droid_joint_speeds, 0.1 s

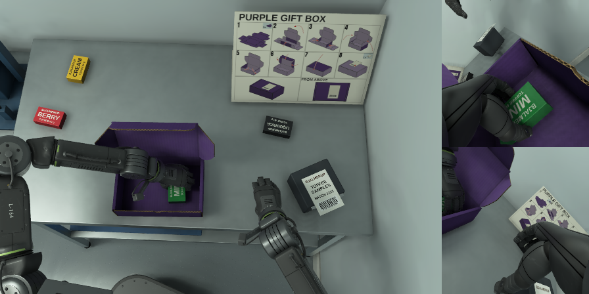R joints 119 69 -109 123 81 -49 30, 500 -201 1012, 15 8 -99, 85 49 17, 70, tips 13 -2 104, 18 80 105, 4 81 105, -10 81 102, -23 81 89. L joints 106 36 -119 109 95 -31 2, 479 35 872, -1 0 -100, -38 92 0, 45, tips 13 -10 104, 17 -67 106, 4 -67 105, -11 -66 102, -23 -66 92. Torso joints 638. Base. Camera 207 -212 2160, 32 13 -94, 39 -92 1

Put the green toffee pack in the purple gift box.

[0.00, -0.01, 0.00, -0.01, 0.00, 0.00, 0.00, 0.13, 0.000, 0.000, 0.000, 0.000, 0.000, 0.000, 0.000, 0.000, 0.000, 0.000, 0.000, 0.000, 0.000, 0.000, 0.000, -0.01, 0.00, 0.01, -0.01, 0.01, -0.01, -0.01, 0.54, -0.008, 0.205, 0.041, 0.005, -0.103, 0.019, 0.003, -0.060, 0.010, -0.003, -0.036, 0.007, 0.002, -0.010, -0.001, -0.001, 0.000, 0.000, 0.00]
